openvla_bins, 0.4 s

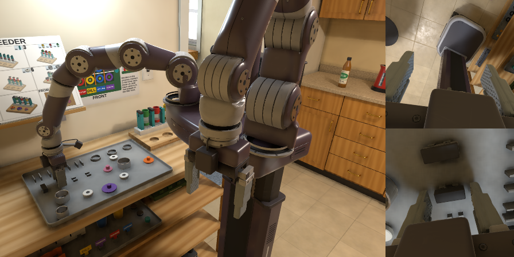R -511 196 1025, -3 91 42, -67 -34 67, 55. L 42 126 496, -2 90 43, -79 -28 54, 94. Base. Camera 1538, 3 -91 -42

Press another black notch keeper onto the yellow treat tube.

128 128 128 128 128 127 35 128 128 128 128 128 128 255 128 128 128
